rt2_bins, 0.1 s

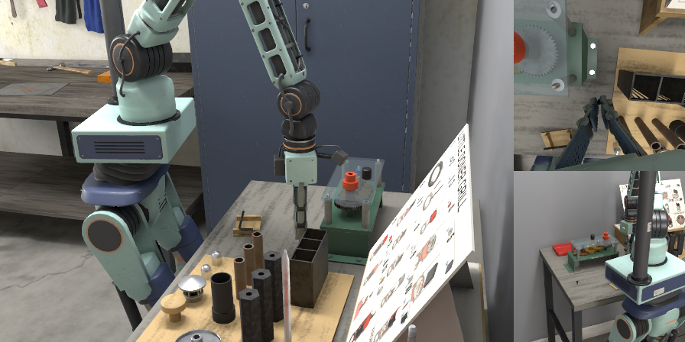R 400 -193 80, -1 1 -100, 15 -99 -1, 8. Base. Camera 490 -1288 672, -15 91 -38, 99 14 -5

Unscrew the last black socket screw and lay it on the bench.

0 128 128 119 128 128 110 255 128 128 128
